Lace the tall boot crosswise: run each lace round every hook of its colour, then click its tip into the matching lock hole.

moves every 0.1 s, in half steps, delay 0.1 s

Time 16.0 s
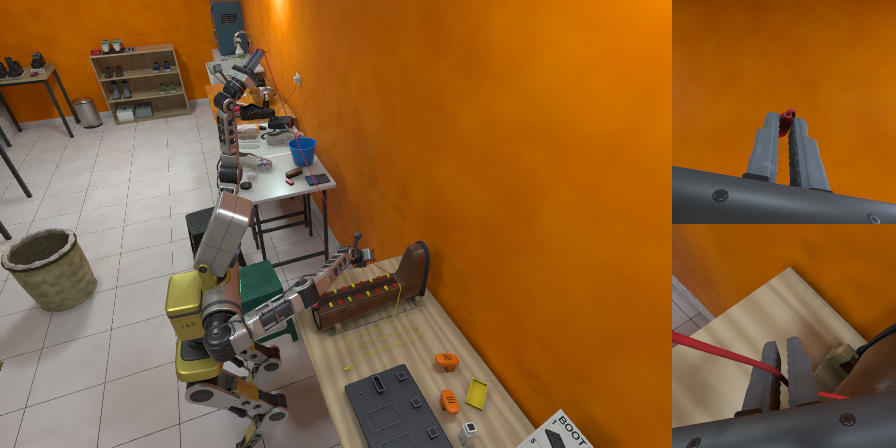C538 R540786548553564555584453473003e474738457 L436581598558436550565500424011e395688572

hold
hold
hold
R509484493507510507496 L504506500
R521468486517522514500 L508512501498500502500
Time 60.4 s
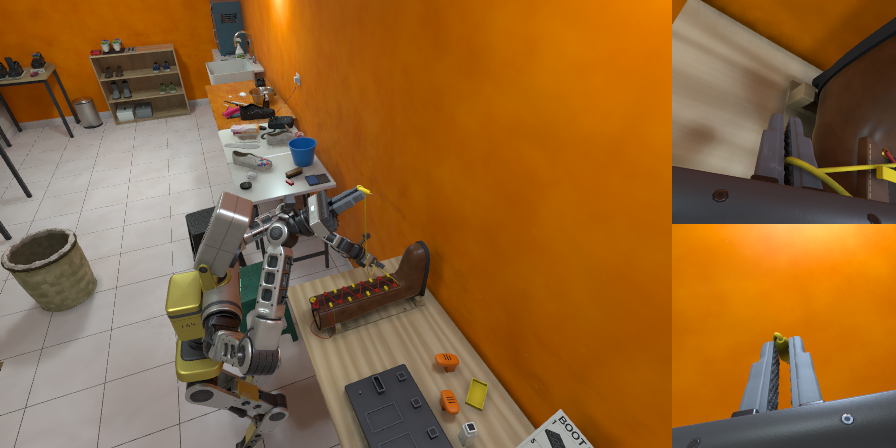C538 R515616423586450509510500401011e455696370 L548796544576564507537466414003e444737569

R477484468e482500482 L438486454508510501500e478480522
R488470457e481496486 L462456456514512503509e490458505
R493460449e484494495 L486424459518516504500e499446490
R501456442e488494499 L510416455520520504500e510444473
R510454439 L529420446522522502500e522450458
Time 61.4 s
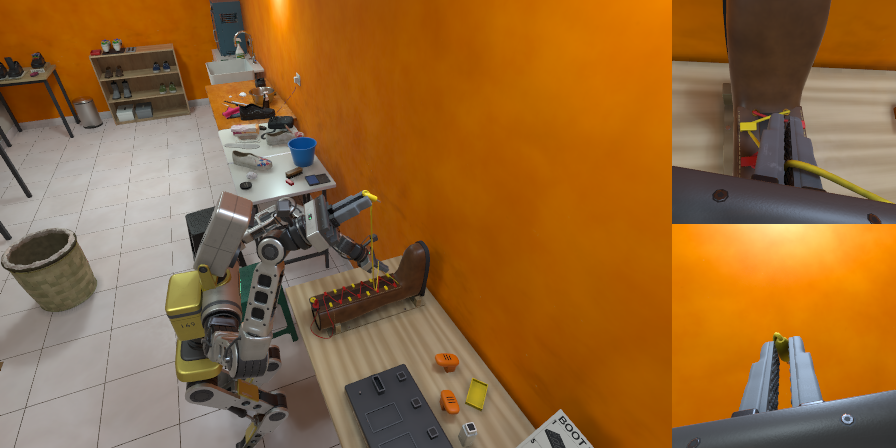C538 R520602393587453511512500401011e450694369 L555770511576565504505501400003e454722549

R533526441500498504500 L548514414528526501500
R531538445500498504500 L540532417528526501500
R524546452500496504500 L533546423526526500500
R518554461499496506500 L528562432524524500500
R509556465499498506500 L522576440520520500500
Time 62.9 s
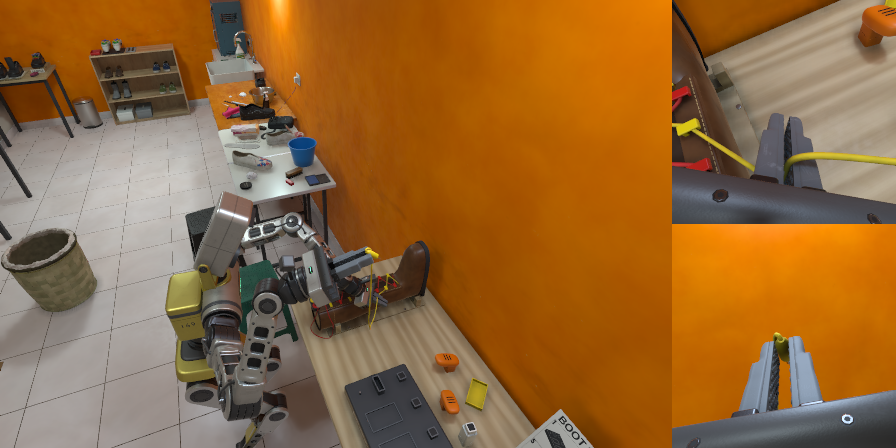C538 R517623384592466518520500402011e446709355 L547782488577564500480523405003e458723537

R476476566499496506500 L485434583476476500500e465460571
R477482572500498504500 L483446595476474500500e461470575
R479492580498498504500 L483464601474474500500e459484577
R482502585498496504500 L481482603474474500500
R484518585500496504500 L481500601474472500500
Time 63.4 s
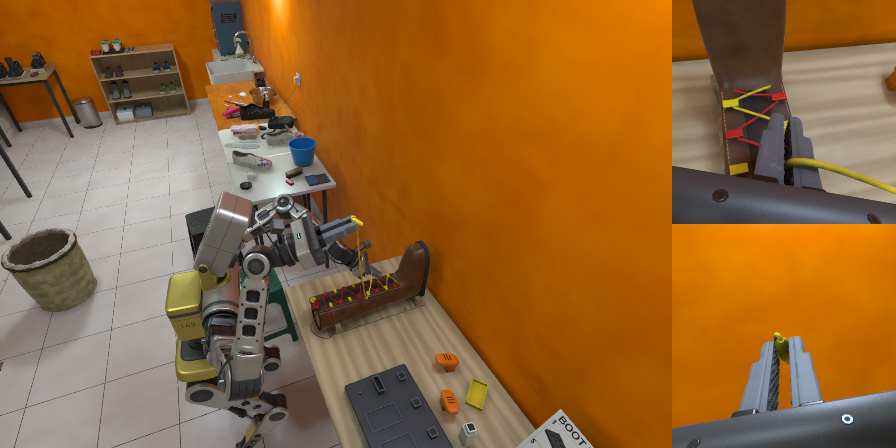C538 R511620405593470522523500403011e448700361 L543770513576564502503500400003e448717558

R484534585499498506500 L481514595474472498500
R483548583497498506500 L480534587474472498500
R483558581497496506500e502498502 L477550580474472498500e469532549
R482566569 L478566568476474498500e474536540
R479566558500496504500 L479576554480476500500
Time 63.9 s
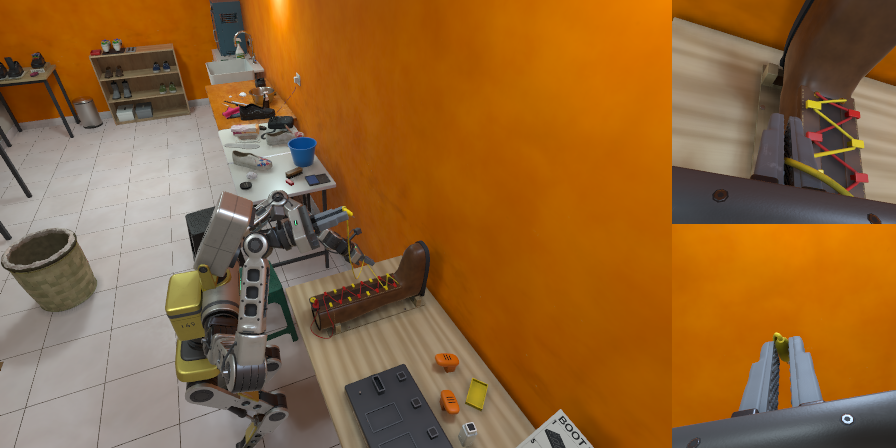C538 R507634427594475524525500403011e449699363 L538781535577564506528475407003e439726572

R480564544499496506500 L481580536484480501500
R477556530497498506500 L478576516488486499500
R475542514497498506500 L459552492494490499500
R476528502497496506500 L438524474498492500500e489510511
R477512488497496506500 L433504462504496500500
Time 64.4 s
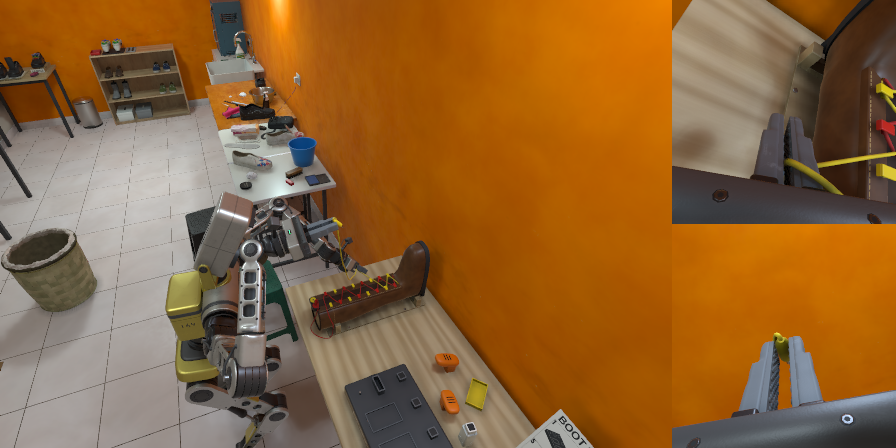C538 R500647434594480527528500404011e449702361 L528796537576564510540465415004e436735577

R480498476499498506500e499512490 L440488454508502503500
R487482465499498506500e501510492 L462456456512506503500
R498470456498498504500e495506491 L485426461516508503500
R505460444498496504500 L510416455520512506500
R510456439500496504500 L529420446522514506500
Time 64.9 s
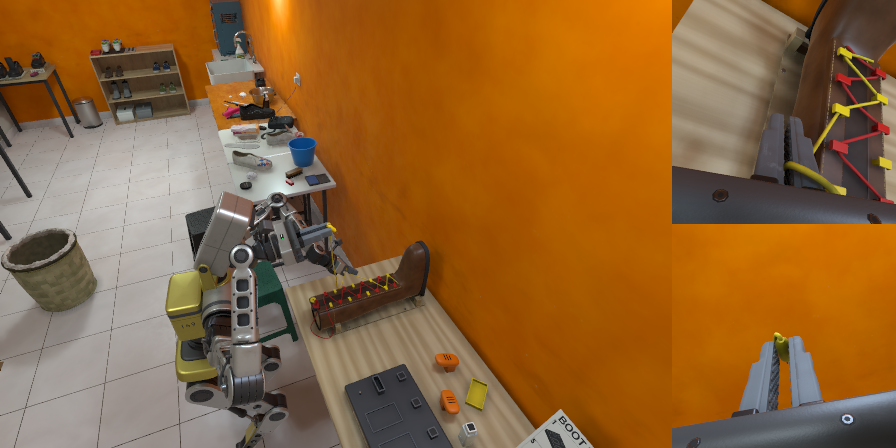C538 R498642423594485530531500405011e448704358 L522782525575564514536477410003e439726573

R520460436500498504500 L544432436524516504500e542452434
R526470438500498504500 L548450430522516504500e545464426
R518484459 L530472453514510503500e526480452
hold
hold
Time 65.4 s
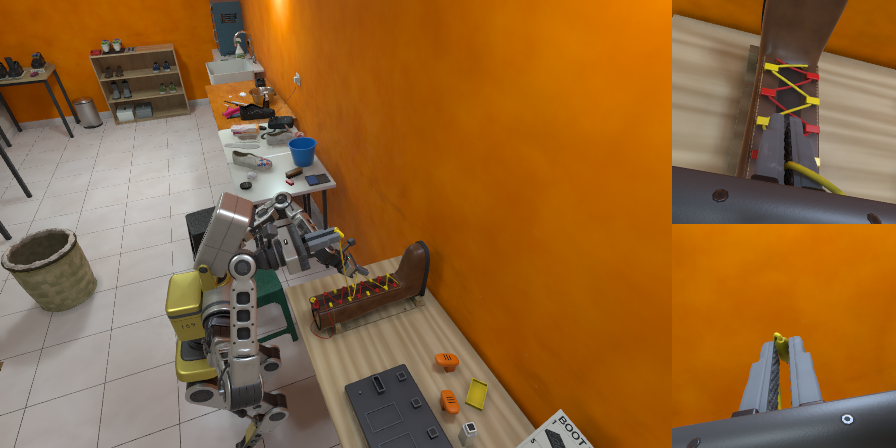C538 R503635410594488532532501405011e447705357 L531771513575565516528492404003e447718559

hold
hold
hold
R498498500
R496498500
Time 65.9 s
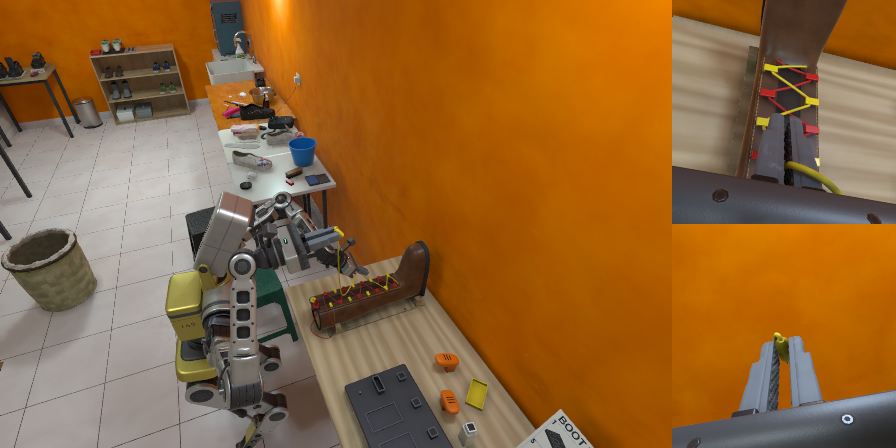C538 R503635411594488532532500405011e447705358 L531771513575564516527492404003e447718559

hold
R498500500
hold
hold
hold
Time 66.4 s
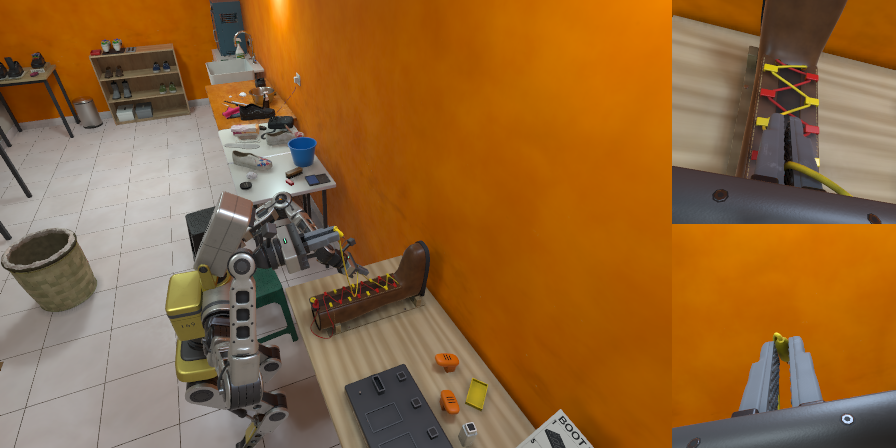C538 R502635411594487532532500405011e447705358 L531771513575564516527492404003e447718559

R501500494 L503496492502500500500
R515498471498500502500 L521492464512508503500
R529500446498498504500 L540490431522516506500
R536512437499496506500 L550500416526518506500
R534524439499496506500 L548514414528518505500
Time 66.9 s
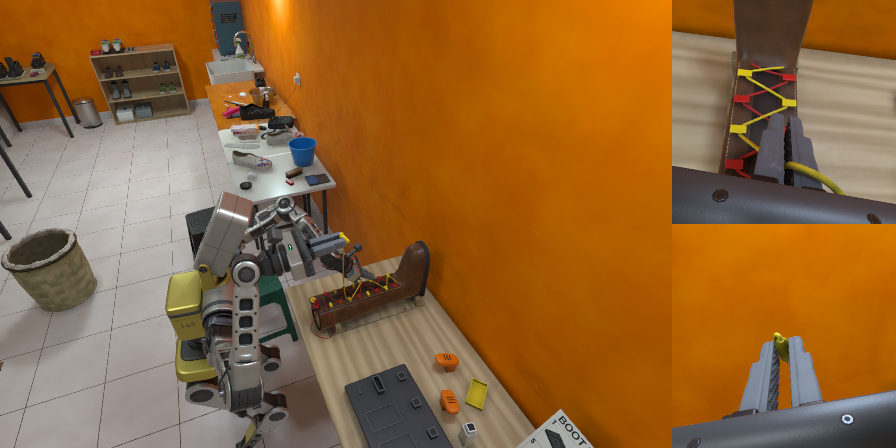C538 R508636401594491533534500406011e447708356 L539771501574565518518506402003e454719546

R529536448498498504500 L539532419528518505500e533520403
R522544452498498504500 L533548427526518506500
R516550459497498506500 L526564436522516506500
R509552467497496506500 L519576445518514506500
R500552476497496506500 L508578461516510503500
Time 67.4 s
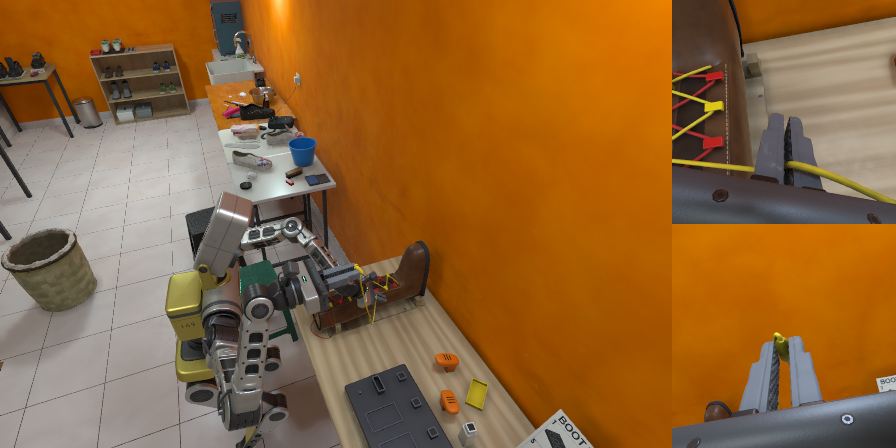C538 R514648389593496536536500407011e445718350 L547785483573564521503528404003e461729523

R490546481499498506500 L490574473512506503500
R481536492499498506500 L462550480506500503500
R476528500497496506500 L436522480
R471516509497496506500 L421502487498494500500
R468502517497498506500 L420488495494488499500e494464518
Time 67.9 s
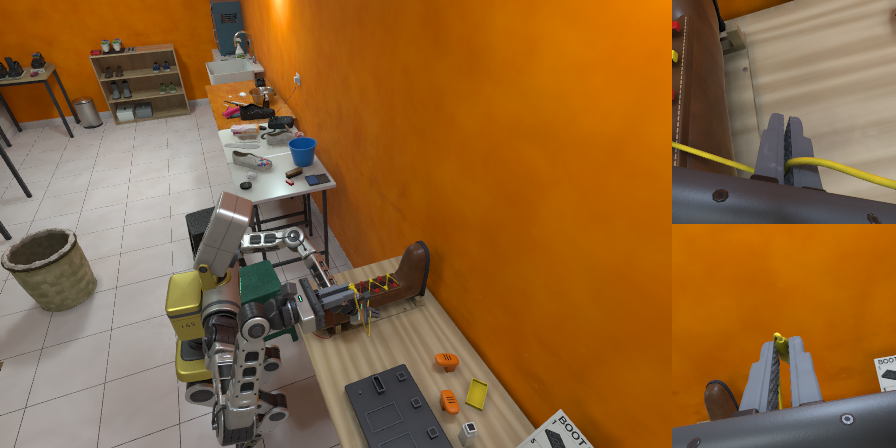C538 R508658388592501539539500408011e442725346 L536796479573564524502533406004e461731522

R469490529497498506500 L441454507488486497500e490450525
R471484538497496506500 L462424521486484497500
R472478548497496506500e507462517 L478416540482480494500
R475474556497498506500e506454521 L487420557480478494500
R478478564497498506500e510452525 L487432575478478494500
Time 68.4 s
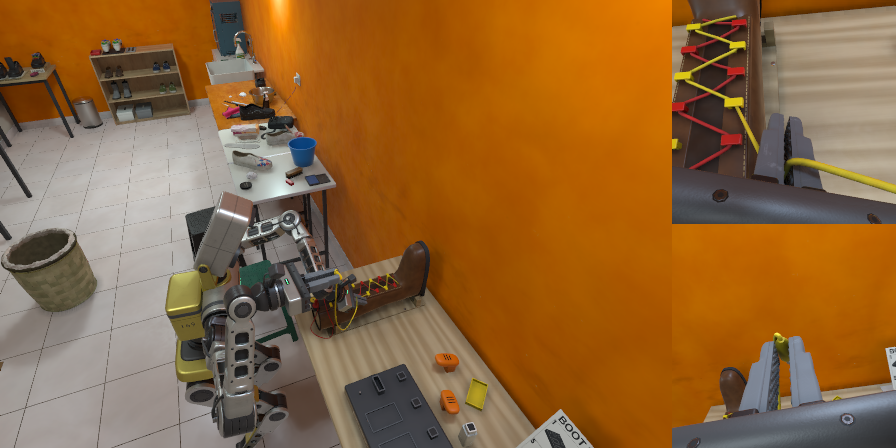C538 R501653399591507541541500409011e444716350 L527778487572564526518519404003e457718534

R480484570497496506500e512456527 L486446589477476492500
R481494577497496506500e512460527 L485466599477474490500
R483506583495496506500e512464527 L483482601475474490500
R484522587495498506500e512472523 L481500597475474490500
R484536587497498506500e510480519 L482516593475474490500
